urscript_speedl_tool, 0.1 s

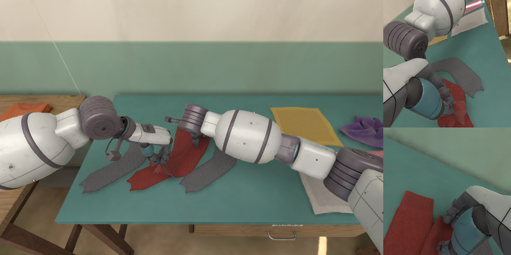R 35 631 552, 0 100 1, 40 -1 92, 41, tips 21 27 154, 29 88 154, 6 88 154. L -107 528 366, 0 100 0, -89 0 -46, 0, tips 20 -50 154, 30 -66 155, 4 -61 155. Base. Head 0 46. Camera 1459, 0 72 70, 100 0 0

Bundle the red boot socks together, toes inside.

speedl(in_tool([0.000, 0.000, 0.010, 0.00, 0.00, 0.00]), a=5) # right
rq_move(168) # right
set_thumb([0.000, 0.000, 0.000]) # right
set_index([0.000, 0.000, 0.000]) # right
set_middle([0.000, 0.000, 0.000]) # right
speedl(in_tool([0.000, 0.000, 0.000, 0.00, 0.00, 0.00]), a=5) # left
rq_move(255) # left
set_thumb([0.000, 0.000, 0.000]) # left
set_index([0.000, 0.000, 0.000]) # left
set_middle([0.000, 0.000, 0.000]) # left
set_base([0.000, 0.000, 0.00])
set_head([0.00, 0.00])
